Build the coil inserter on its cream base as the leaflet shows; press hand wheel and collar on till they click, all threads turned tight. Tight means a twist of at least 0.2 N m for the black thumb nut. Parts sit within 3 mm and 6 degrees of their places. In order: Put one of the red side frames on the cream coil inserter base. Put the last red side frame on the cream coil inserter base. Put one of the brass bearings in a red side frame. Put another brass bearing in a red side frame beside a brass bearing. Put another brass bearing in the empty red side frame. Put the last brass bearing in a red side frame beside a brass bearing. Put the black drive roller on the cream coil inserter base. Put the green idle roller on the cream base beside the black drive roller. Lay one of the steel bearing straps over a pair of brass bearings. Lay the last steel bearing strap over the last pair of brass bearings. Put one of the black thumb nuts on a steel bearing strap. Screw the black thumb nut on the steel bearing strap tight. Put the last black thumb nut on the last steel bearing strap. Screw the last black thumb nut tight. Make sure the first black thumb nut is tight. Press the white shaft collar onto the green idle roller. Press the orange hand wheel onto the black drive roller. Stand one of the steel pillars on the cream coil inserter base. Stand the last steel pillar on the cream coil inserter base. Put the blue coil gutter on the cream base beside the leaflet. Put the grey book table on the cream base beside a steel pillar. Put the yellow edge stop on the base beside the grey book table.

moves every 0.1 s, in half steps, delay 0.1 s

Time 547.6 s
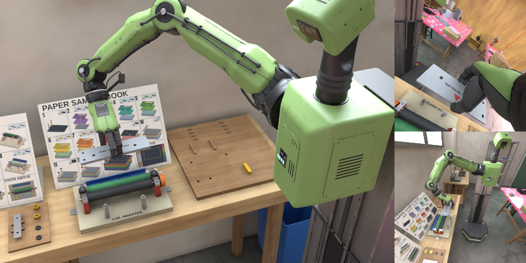C535 R438692497503600497534496406057t516511624i524584625m506584625r489543556e483602520

R500546500e500546500
R500546500e500546500
R499546498e500546500
R499546498e500546500
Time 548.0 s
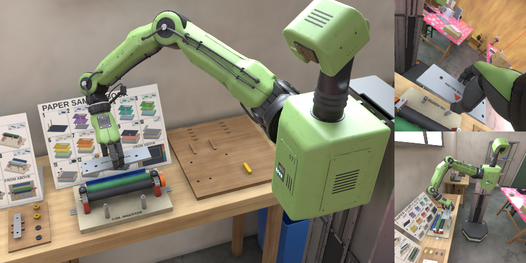C535 R438702497503600497534496406057t516511624i524584625m506584625r489543556e483612520

R499544498t500512499i500493500m500496499e500546500
R499546498e500546500
R500548500e500548500
R500550500e500548500
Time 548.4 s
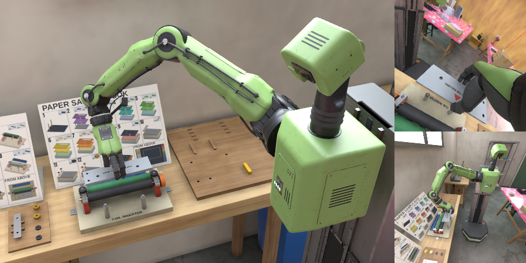C535 R438712497503600497534496406057t515511624i524584625m506584625r489543556e483622520

R500548500e500546500
R499546498e500546500
R499546498e500546500
R499546498e500546500
